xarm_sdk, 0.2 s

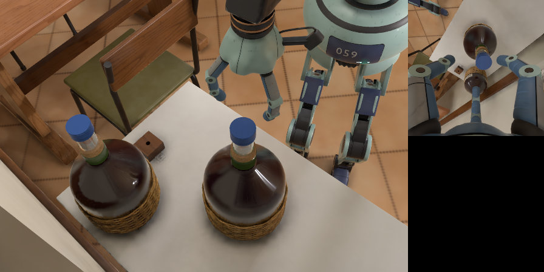R 513 -168 426, 0 -1 -100, 98 -20 1, 86, tips 0 -51 147, 44 26 146, -44 25 146. Base. Camera 939 -53 980, -49 -25 -84, -32 94 -9
arm.set_servo_cartesian([512.6, -168.4, 426.2, 179.7, 0.3, 78.3])
arm.set_gripper_position(513)
arm.move_thumb(0.0, -51.5, 146.6)
arm.move_index(44.0, 25.6, 146.4)
arm.move_middle(-43.5, 25.2, 146.4)
base.move(0.0, 0.0, 0.0)

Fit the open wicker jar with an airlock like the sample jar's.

arm.set_servo_cartesian([471.3, -156.9, 441.2, 179.9, 0.3, 78.3])
arm.set_gripper_position(538)
arm.move_thumb(0.0, -53.0, 146.6)
arm.move_index(45.2, 26.6, 146.5)
arm.move_middle(-45.3, 26.1, 146.3)
base.move(-0.1, 0.1, 0.0)
